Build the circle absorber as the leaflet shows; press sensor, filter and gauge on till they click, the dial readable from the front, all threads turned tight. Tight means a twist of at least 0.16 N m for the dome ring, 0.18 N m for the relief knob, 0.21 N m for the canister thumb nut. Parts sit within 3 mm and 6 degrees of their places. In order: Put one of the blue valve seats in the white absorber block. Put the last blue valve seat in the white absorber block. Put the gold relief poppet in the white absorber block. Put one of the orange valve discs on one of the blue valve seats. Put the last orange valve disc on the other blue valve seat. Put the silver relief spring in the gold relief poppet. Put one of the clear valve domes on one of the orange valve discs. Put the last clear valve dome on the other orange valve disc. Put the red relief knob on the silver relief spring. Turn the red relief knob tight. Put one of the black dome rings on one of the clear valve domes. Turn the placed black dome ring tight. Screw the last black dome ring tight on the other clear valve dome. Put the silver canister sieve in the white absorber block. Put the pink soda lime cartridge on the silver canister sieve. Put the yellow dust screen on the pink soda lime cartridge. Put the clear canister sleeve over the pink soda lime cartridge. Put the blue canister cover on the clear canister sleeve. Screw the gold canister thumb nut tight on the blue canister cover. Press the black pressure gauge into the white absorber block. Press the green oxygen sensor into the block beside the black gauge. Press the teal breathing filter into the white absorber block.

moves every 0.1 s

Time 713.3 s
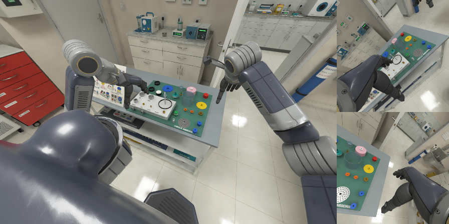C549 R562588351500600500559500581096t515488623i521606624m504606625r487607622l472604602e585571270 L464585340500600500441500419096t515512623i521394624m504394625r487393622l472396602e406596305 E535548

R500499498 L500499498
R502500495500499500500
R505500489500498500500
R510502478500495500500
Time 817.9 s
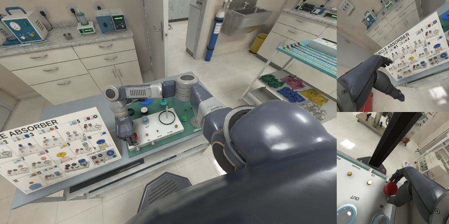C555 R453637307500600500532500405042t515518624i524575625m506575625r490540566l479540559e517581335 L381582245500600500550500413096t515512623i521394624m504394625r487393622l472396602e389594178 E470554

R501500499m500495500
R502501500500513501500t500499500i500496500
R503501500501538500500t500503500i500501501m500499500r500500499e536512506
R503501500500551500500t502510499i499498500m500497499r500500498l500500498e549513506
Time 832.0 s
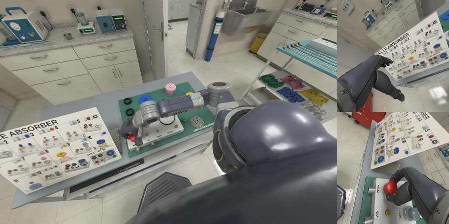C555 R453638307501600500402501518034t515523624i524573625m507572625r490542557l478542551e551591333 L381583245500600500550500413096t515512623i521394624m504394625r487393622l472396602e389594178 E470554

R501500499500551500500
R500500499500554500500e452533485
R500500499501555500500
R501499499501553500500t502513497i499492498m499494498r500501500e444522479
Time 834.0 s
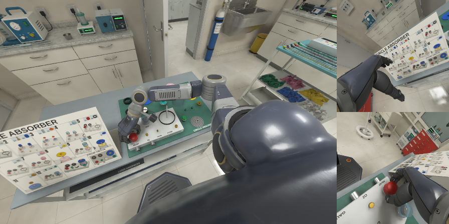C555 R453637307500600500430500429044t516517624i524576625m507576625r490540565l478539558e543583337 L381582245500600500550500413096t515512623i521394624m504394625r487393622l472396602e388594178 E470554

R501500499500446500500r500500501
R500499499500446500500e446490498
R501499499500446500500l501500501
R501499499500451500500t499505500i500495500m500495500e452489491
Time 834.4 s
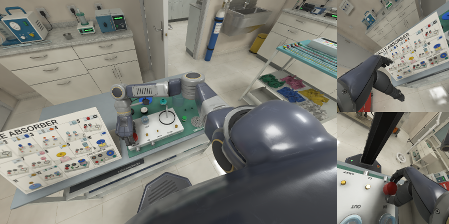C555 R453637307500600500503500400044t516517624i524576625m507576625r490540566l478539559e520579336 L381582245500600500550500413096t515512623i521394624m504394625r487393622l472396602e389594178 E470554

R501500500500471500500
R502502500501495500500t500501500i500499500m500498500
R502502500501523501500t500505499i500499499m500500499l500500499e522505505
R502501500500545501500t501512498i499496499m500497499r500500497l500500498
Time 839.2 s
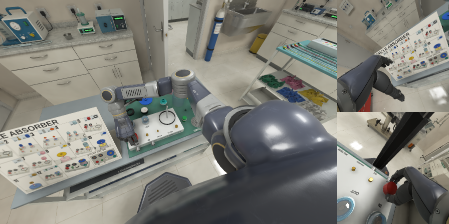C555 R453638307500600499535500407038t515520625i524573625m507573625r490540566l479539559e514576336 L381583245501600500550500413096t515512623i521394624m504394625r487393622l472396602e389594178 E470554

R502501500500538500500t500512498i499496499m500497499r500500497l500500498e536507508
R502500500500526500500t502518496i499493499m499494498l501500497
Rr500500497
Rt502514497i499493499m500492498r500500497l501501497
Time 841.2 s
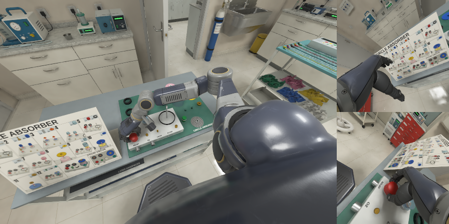C555 R453639307500600500411500453033t512523624i524570625m507572625r490543556l478541551e549575338 L381583245500600500550500413096t515512623i521394624m504394625r487393622l472396602e388594178 E470554

R500499500500510500500t508533488
R500499500500510500500e500494501
R501499501500510500500
R501499501500510500500
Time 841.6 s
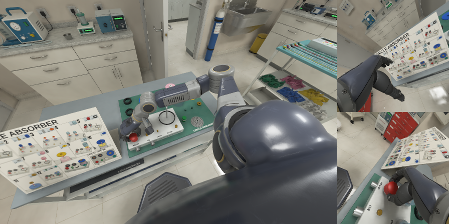C555 R452638307500600499406500465033t512523624i524570625m507572625r490543556l478541551e550573339 L381583245500600500550500413096t515512623i521394624m504394625r487393622l472396602e388594178 E470554

R500499501501510500500
R501499501501510500500e501496501
R501499501500510500500t510533488i497485496
R501499501500513500500
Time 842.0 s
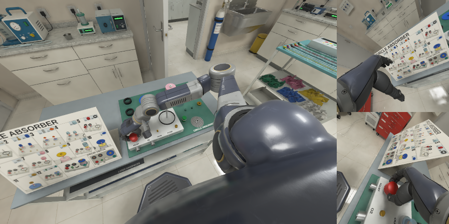C555 R452638307500600499402500480033t512523624i524570625m507573625r490543556l478541551e550572339 L381582245500600500550500413096t515512623i521394624m504394625r487393622l472396602e388594178 E470554

R501500500500497500500
hold
hold
hold
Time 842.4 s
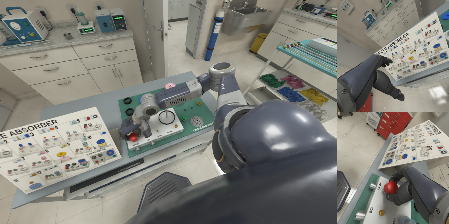C555 R453638307500600499403500477033t514523624i524570625m507572625r490543556l478541551e550571339 L381582245500600500550500413096t515512623i521394624m504394625r487393622l472396602e388594178 E470554

hold
R501500499500512500500e501509498
R501500499500522500500
R501499500500517500500
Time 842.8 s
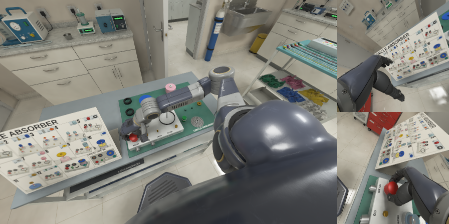C555 R452638306500600499400499495033t511523624i524570625m507573625r490543556l478541551e551574338 L381582245500600500550500413096t515512623i521394624m504394625r487393622l472396602e388594178 E470554

hold
Rt513533488m498481493
hold
Rt510526492i498488497m499486495
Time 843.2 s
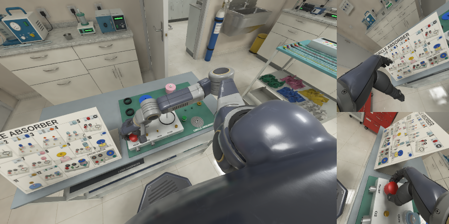C555 R452638307500600499400500497033t511523624i524570625m506573625r490543556l478541551e551575338 L381582245500600500550500413096t515512623i521394624m504394625r487393622l472396602e388594178 E470554

Rt503509498i499496499m500495498
Rt499499500i500501500m501501500
Rt500498500i500502500m500502500
Rt500497500i500503500m500503500
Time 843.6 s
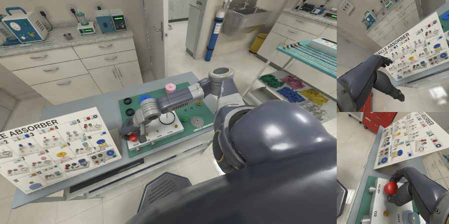C555 R452638307500600499400500497037t510521624i525572625m507575625r490543556l478541551e551575338 L381582245500600500550500413096t515512623i521394624m504394625r487393622l472396602e389594178 E470554

Rt500497500i500504500m500504500
Rt500497500m500503500
Rt501497500m500499500r500499501l500500501
Rt503499500i499500500r500498503
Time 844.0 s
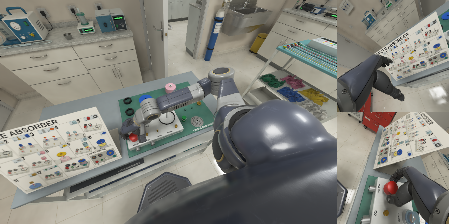C555 R453638307500600499400500498044t511517624i525576625m507577625r490543557l478541552e551575338 L381582245500600500550500413096t515512623i521394624m504394625r487393622l472396602e388594178 E470554

Rt503500500r500497504l501498505
Rt503501500r500499506l500499503
Rr500499505l501497504
Rr500499503l501498503
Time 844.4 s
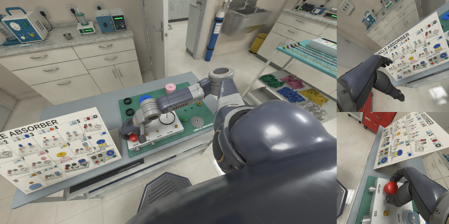C555 R453638307500600499400500498043t514518624i524575625m507576625r490540563l479539556e551575338 L381582245500600500550500413096t515512623i521394624m504394625r487393622l472396602e388594178 E470554

Rr500500502
Rr500500502
R501500499l500501501
Rr500500502
Rl500501501
hold
Rl500500501
hold
Rt501496500i500504500m499503500
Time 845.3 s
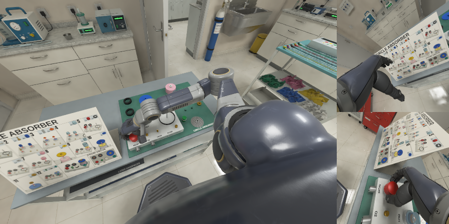C555 R452638307500600499400500498043t514518624i524575625m507576625r490540566l479539559e551575338 L381582245500600500550500413096t515512623i521394624m504394625r487393622l472396602e389594178 E470554

R500499499
R500495499
R501490500m500501500
R500485504501498500500t500492500i500508500m500508500
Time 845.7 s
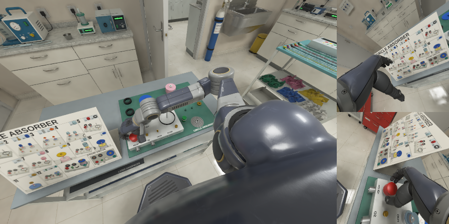C555 R452637307500600499400500498050t515514624i524579625m506579625r490540566l479539560e550574338 L381582245500600500550500413096t515512623i521394624m504394625r487393622l472396602e389594178 E470554

R497481511501495500500t500491500i500510500m500510500e500479504
R492483523502491500500
R487490535503486500500i500503500
R484497545503482501500
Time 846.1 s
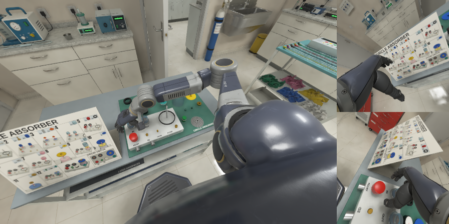C555 R450630314500600502401500488067t515506624i524589625m506588625r490540566l479539560e549567340 L381582245500600500550500413096t515512623i521394624m504394625r487393622l472396602e388594178 E470554

R482501551503480501500
R482507552503479501500
R482513551504479502500
R483518549504480502500e464519497
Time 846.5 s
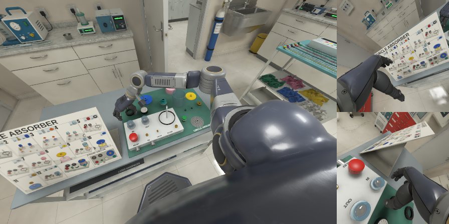C555 R440633339497600506411500455068t515505624i524589625m506589625r490540566l479539560e540576339 L381582245500600500550500413096t515512623i521394624m504394625r487393622l472396602e388594178 E470554

R485521545504482502500e459513496
R488522538503485502500e459511494
R492523529503489502500e465509493
R496522519502493501500
